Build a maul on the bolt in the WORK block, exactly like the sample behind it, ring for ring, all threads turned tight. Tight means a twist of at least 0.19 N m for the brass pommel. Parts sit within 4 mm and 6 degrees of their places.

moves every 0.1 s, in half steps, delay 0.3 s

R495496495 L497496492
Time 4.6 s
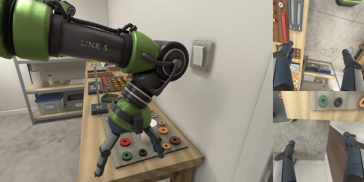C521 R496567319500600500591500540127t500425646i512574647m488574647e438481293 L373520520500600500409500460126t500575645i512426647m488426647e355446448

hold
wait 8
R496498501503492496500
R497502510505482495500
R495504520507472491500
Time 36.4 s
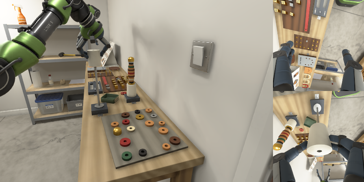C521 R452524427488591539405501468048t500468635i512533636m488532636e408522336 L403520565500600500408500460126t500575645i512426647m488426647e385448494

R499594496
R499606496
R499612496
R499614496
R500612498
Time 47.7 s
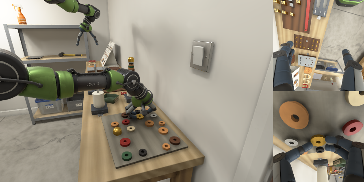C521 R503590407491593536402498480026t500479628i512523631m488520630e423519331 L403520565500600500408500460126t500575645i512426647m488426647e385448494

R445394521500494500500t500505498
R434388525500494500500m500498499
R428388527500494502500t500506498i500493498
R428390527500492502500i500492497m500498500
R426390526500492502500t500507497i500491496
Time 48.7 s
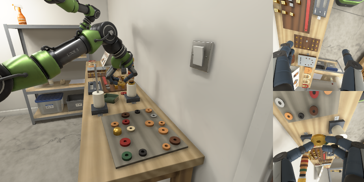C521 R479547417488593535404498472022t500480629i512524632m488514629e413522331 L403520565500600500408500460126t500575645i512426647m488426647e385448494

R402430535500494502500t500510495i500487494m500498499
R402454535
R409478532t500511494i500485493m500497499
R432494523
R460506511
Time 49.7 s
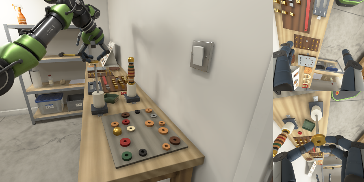C521 R451530428486593534405498467020t500481629i512524632m488510627e407522336 L403520565500600500408500460126t500575645i512426647m488426647e385448494

hold
R499498496
R501500496
R503502494
R503506494
R501508496
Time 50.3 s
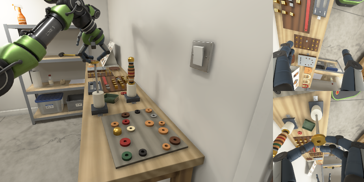C521 R451530428486593535405498467020t500481629i512524632m488510627e407522336 L403520565500600500408500460126t500575645i512426647m488426647e385448494

R499508496
R499508496
Rt500512494i500484492
R498502498
hold
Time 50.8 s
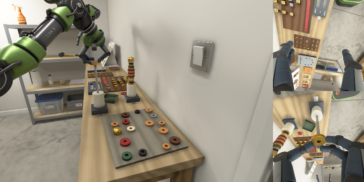C521 R452532428486593535405498467020t500481629i512524632m488510627e407522335 L403520565500600500408500460126t500575645i512426647m488426647e385448494

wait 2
R499510496
R499528496502500500500
R499556496504500501500
R499582496506500503500
R499602496
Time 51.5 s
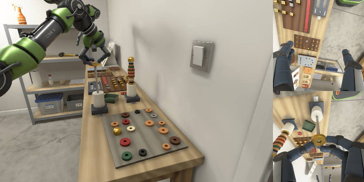C521 R452534428486593535405498467020t500481629i512525632m488510627e406523334 L403520565500600500408500460126t500575645i512426647m488426647e385448494

R501612496504500501500
R499610496
R498602498
R498578498
R498552498
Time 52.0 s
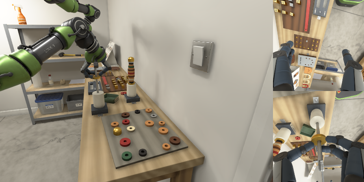C521 R452555428485591538406498467020t500481629i512525632m488510627e403525327 L403520565500600500408500460126t500575645i512426647m488426647e385448494

R499528496
Ri500482491
hold
hold
Rt500506497i500491496
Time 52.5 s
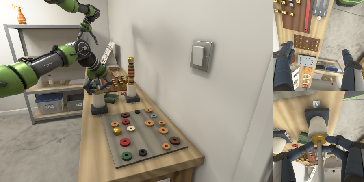C521 R452567428485591538406498467020t500481629i512525632m488510627e402526325 L403520565500600500408500460126t500575645i512426647m488426647e385448494

Rt500501500i500500501
R500500498t500499500i500502500m500502500
Rt500497500i500503500m500503500
Rt500495500i500505500m500505500
Rt500492500i500507500m500512502
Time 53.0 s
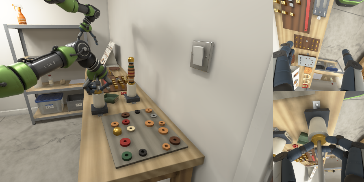C521 R452567428485591538406498467020t500481629i512525632m488510627e402526325 L403520565500600500408500460126t500575645i512426647m488426647e385448494

Ri500504499m500513502
Ri500499499m500512502
Rt500498500m500507502
Ri500497500m500504502
Ri500498500
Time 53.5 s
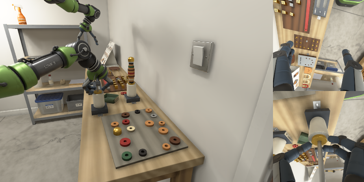C521 R452567428485591538406498467037t500473629i512531631m488522628e402526325 L403520565500600500408500460126t500575645i512426647m488426647e385448494

R498498498
R499492494
R502484488
R508480469
R520484442
R544494431500506500500
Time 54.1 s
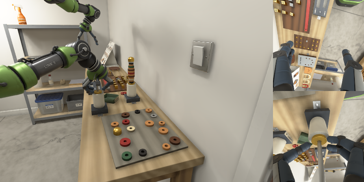C521 R452566427485591538406498467039t500472629i512528631m488527631e402526325 L403520565500600500408500460126t500575645i512426647m488426647e385448494

R571508439498518500500
R594520464498530500500
R609530486498536498500
R617534504498540498500
R618536508496542497500
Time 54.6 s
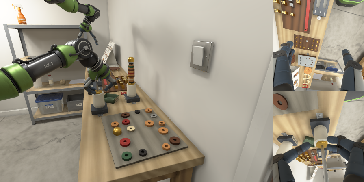C521 R463566416488592539403498476039t500472629i512528631m488527631e402526321 L403519565500600500408500460126t500575645i512426647m488426647e385448494

R618536510496542497500
R616536510497542495500
R602538508499536496500
R580542505498524498500
R552540503498512498500
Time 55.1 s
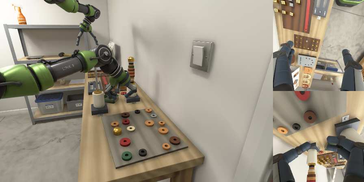C521 R486573418500592538400498503039t500472629i512528631m488527631e414522332 L403520565500600500408500460126t500575645i512426647m488426647e385448494

R526532500
R508520497
hold
R498502498
hold
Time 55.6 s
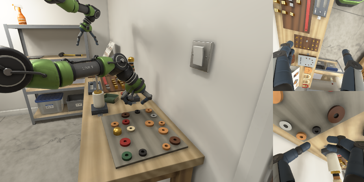C521 R501582419506593537401500516039t500472629i512528631m488527631e421517338 L403520565500600500408500460126t500575645i512426647m488426647e385448494

hold
hold
R500506498t500503501i500496500m500497500
R500516498t500503499i500498499m500498499
R500530498t500503500i500497500m500497500
R498536498t500504498i500497499m500497499
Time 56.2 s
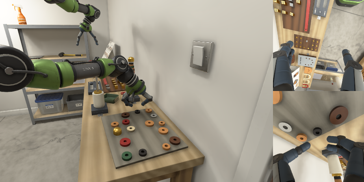C521 R501583419506593537401500517039t500472629i512528631m488527631e421517339 L403520565500600500408500460126t500575645i512426647m488426647e385448494

R498534498t500500501i500500501m500500501
R498524498t500504499i500497499m500497499
Rt500499501i500500501m500500501
hold
R499500496
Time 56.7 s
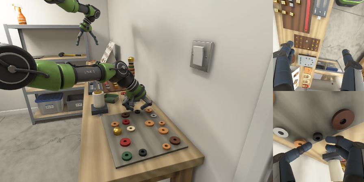C521 R501590420506593537401500517031t500476629i512524630m488524630e422516340 L403520565500600500408500460126t500575645i512426647m488426647e385448494

Rm500501500
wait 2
Rt500505501i500494500m500495500
hold
Rt500505500m500495500
Rt500506500i500494500m500495500
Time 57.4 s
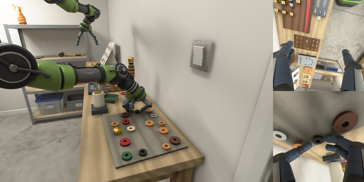C521 R501590420506593537401500517031t500476629i512523631m488524631e422516340 L403520565500600500408500460126t500575645i512426647m488426647e385448494

Rt500506500i500494500m500495500
Rt500501500i500499500m500495500
Rt500499499i500500499m500495500
R498500498m500495500
Rt500504498i500497498m500499499
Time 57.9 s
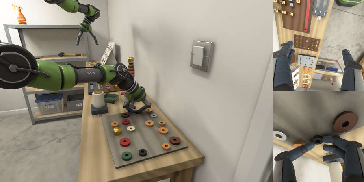C521 R501590420507593537401500517017t500483631i512518632m488516631e422516340 L403520565500600500408500460126t500575645i512426647m488426647e385448494

Rt500507497i500494498m500498498
Rt500510496i500492497m500497497
Rt500508496
R498494498i500492496
R498482498i500491496
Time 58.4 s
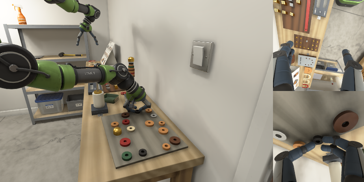C521 R501590420507593537401500517013t500485628i512518631m488511629e422516340 L403520565500600500408500460126t500575645i512426647m488426647e385448494

R492458499502498500500t500505498i500493497m500501501
R482430500500494500500t500502500i500494498m500503502
R467408504500488500500
R451396505500480500500t500503499m500502501
R440390508500474500500t500504498m500500499
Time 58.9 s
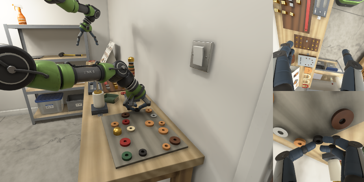C521 R499583420506593537401500515013t500485629i512517631m488511629e421518338 L403520565500600500408500460126t500575645i512426647m488426647e385448494

R434388509500472500500t500506496i500494497m500499499
R432388511500472500500m500498499
R432388511500472502500t500507496i500493497
R432388511500472502500t500507496i500492496m500498499
R434388509500472502500i500491496m500498499
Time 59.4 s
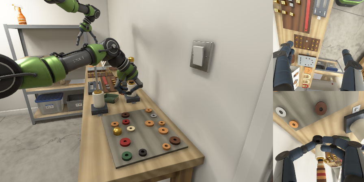C521 R488561422500593537400501498013t500485629i512517631m488511629e415521334 L403520565500600500408500460126t500575645i512426647m488426647e385448494

R430392509500472500500t500508496
R424396510500472500500
R414410513502474502500
R403428513502480502500
R401454513500488502500
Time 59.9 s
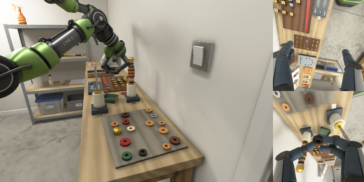C521 R472538425492593536403501478012t500485629i512518631m488509628e413521336 L403520565500600500408500460126t500575645i512426647m488426647e385448494

R410478510
R432496507t500506497m500500501
R462506501t500503499i500493497m500502502
R484508498m500503502
R496506497
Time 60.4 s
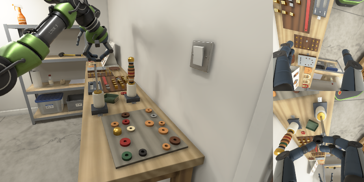C521 R452529428489593535405500469012t500485629i512518632m488509628e408521337 L403520565500600500408500460126t500575645i512426647m488426647e385448494

hold
R498500498500498500500
R498498498
hold
hold
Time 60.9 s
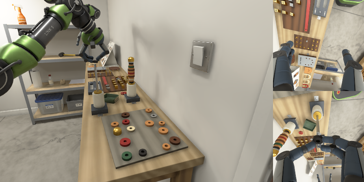C521 R451530428488593535405500468013t500485630i512517631m488511630e407522336 L403520565500600500408500460126t500575645i512426647m488426647e385448494

R499502496
R499506496
R499508496
R499508496
R499508496
R498508498
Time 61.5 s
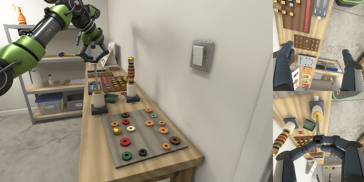C521 R451530428488593535405500468013t500485630i512517631m488512630e407522336 L403520565500600500408500460126t500575645i512426647m488426647e385448494

hold
R498502498
hold
hold
hold
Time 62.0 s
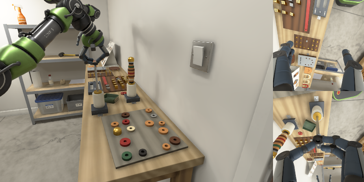C521 R451532428488593535405500468013t500485630i512517631m488512630e406522335 L403520565500600500408500460126t500575645i512426647m488426647e385448494

R499510496502500500500
R499526496
R499554496504500501500
R499576496506500501500
R499598496
R501606496504500501500
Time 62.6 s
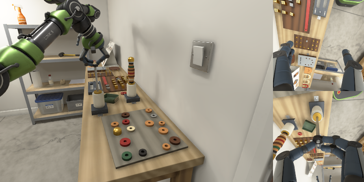C521 R451536428488592536405500468013t500485630i512517631m488512630e405523333 L403520565500600500408500460126t500575645i512426647m488426647e385448494

R499604496
R499594496t500504497i500494498m500500499
R499572496t500505496m500499499
R499550496t500504498i500495498
R499526496
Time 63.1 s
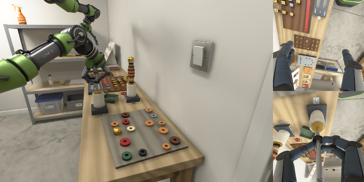C521 R451560428487592538405500468013t500485629i512518631m488511629e402525326 L403520565500600500408500460126t500575645i512426647m488426647e385448494

hold
R498502498m500501501
hold
hold
hold
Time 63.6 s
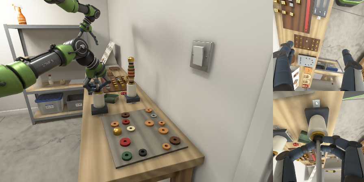C521 R451565428487591538405500468013t500485629i512518632m488511629e401526325 L403520565500600500408500460126t500575645i512426647m488426647e385448494

Rt500502499i500497499
Rt500499500i500499500
Rt500498500i500502500m500501500
Rt500497500i500503500m500503500
R500498498t500496500i500505500m500505500
Rt500492500i500508500m500510500
Ri500504499m500510500
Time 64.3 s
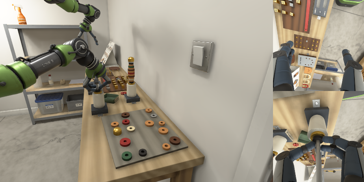C521 R451565428487592538405500468016t500483629i512519632m488512630e401526325 L403520565500600500408500460126t500575645i512426647m488426647e385448494

Rm500508501
hold
hold
R499498496
hold
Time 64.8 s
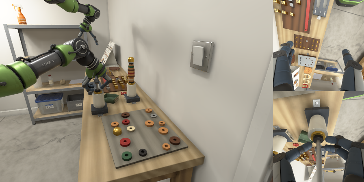C521 R451565428487592538405500468031t500476629i512524631m488523630e401526325 L403520565500600500408500460126t500575645i512426647m488426647e385448494

R499492492
R502484486
R513480465
R527484435
R543492419500508500500
R557502425500522500500
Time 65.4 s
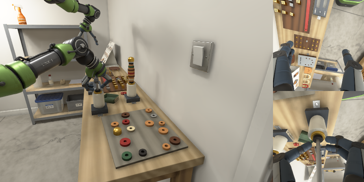C521 R452563426487592538405500468032t500475629i512524631m488524631e401526324 L403520565500600500408500460126t500575645i512426647m488426647e385448494

R569508441500534500500
R578514458500542500500
R583516467500544500500
R587518471498546500500
R587518469498546500500
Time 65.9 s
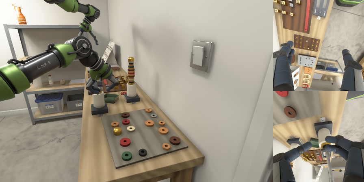C521 R465563412493591540401500484032t500475629i512524631m488524631e400527318 L403519565500600500408500460126t500575645i512426647m488426647e385448494

R585518469498546500500
R585516469498546500500
R585518469498546500500
R587516471498546500500
R587518471498546500500
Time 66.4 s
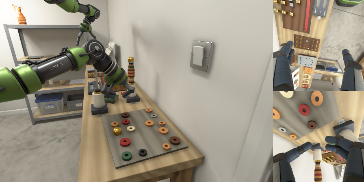C521 R484568406506592539402499518032t500475629i512524631m488524631e406525323 L403520565500600500408500460126t500575645i512426647m488426647e385448494

R587518471498546500500
R587518471498546500500
R587516471498546500500
R585516471498546500500
R585518471498546500500
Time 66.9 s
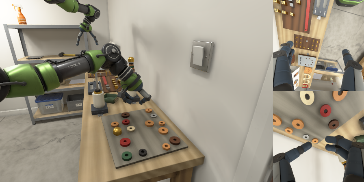C521 R503572400519592534414499551032t500475629i512524631m488524631e415522330 L403520565500600500408500460126t500575645i512426647m488426647e385448494

R583520471498546500500
R576524474498538500500
R566532477500526498500
R547534482500514498500
R524530489
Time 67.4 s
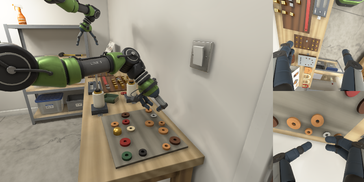C521 R522577395528593524435500576032t500475629i512524631m488524631e429514338 L403520565500600500408500460126t500575645i512426647m488426647e385448494

R507518495
R499508496500500500500
hold
hold
hold
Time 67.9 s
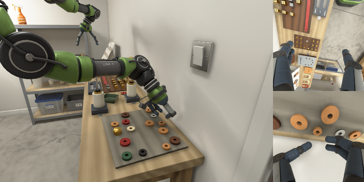C521 R528582393530593523440500580032t500475629i512524631m488524631e435510341 L403520565500600500408500460126t500575645i512426647m488426647e385448494

R500508498
R499516496
R499530496
R497538495
R496534497
R498524498
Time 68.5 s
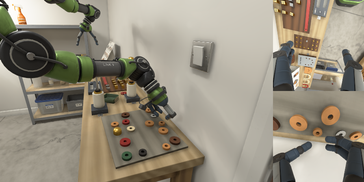C521 R528585393530593523440500580032t500475629i512524631m488524631e435510342 L403520565500600500408500460126t500575645i512426647m488426647e385448494

R498512498
hold
hold
hold
Rt500505500i500495500m500495500
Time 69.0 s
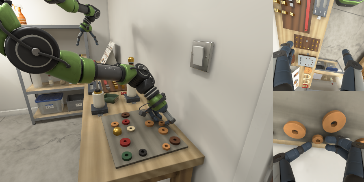C521 R528591393530593523440500580032t500475629i512524631m488524631e437508343 L403520565500600500408500460126t500575645i512426647m488426647e385448494

hold
Rt500505500i500495500m500495500
Rt500505500i500495500m500495500
Rt500505500i500495500m500495500
Rt500501500i500500501m500495500
Rt500499500i500501500m500495500
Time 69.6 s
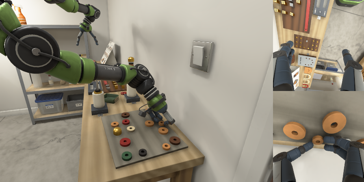C521 R528591393530593523440500580023t500480629i512519630m488519631e437508343 L403520565500600500408500460126t500575645i512426647m488426647e385448494

Rm500495500
Rt500503499i500498499m500500499
Rt500506497i500495498m500499498
Rt500509495i500493497m500497497
Rt500508495i500492497m500496498
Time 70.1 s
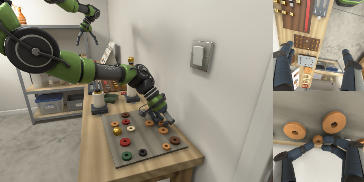C521 R528591393530593523440500580018t500481630i512519631m488512631e437508343 L403520565500600500408500460126t500575645i512426647m488426647e385448494

R499494496
R498482498t500506497
R492462501500496500500t500504499i500494498m500501501
R479442505500490500500t500502500i500496498m500503501
R464430513500480500500
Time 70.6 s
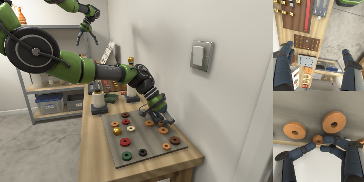C521 R528590393530593523440500580012t500485627i512518631m488509628e437508343 L403520565500600500408500460126t500575645i512426647m488426647e385448494

R445426521500470500500i500495498m500501501
R432426527500462500500t500503498
R426428528500458500500t500504498i500494498m500498500
R425430530502456500500t500505497m500498499
R425432532502456500500t500506497i500493498m500498499
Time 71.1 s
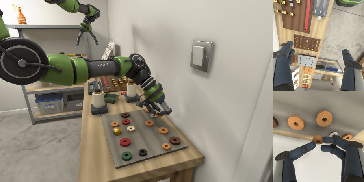C521 R520576396526593527428500570013t500485629i512518630m488511629e427516337 L403520565500600500408500460126t500575645i512426647m488426647e385448494

R425432532500458500500t500507496i500492497m500498499
R425432532500458500500m500498499
R425432530500458500500i500491496m500498499
R425430532502456500500
R425430532502456500500
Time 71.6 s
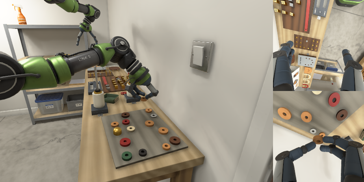C521 R503561404516593533410500543012t500485628i512518631m488509628e417521332 L403520565500600500408500460126t500575645i512426647m488426647e385448494

R425430532500456500500
R425432530500458500500
R425432530500458502500
R425432532502458502500t500506497
R427430533502456502500t500505498i500492497m500501501
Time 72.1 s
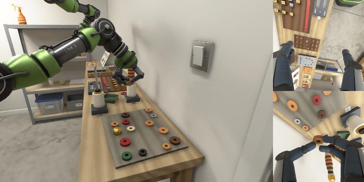C521 R489548411506593537401501515011t500485628i512518631m488508628e412522331 L403520565500600500408500460126t500575645i512426647m488426647e385448494

R425436534500456500500
R423444534500456500500t500504498i500493497m500502501
R417456535500464500500t500502499i500494497m500502501
R410466538502474500500m500502501
R410478536t500503499i500494498
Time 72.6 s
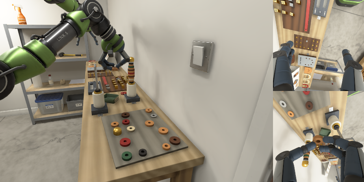C521 R472533419494593537401500483011t500485629i512518631m488508628e412522334 L403520565500600500408500460126t500575645i512426647m488426647e385448494

R417490533500494502500i500495498
R438500524500498502500
R464508511
R486508502
R496506497
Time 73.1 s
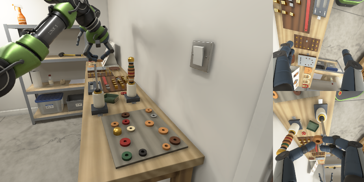C521 R454528427488593535405500468013t500485629i512517631m488510629e407522336 L403520565500600500408500460126t500575645i512426647m488426647e385448494

hold
hold
hold
hold
R498502498
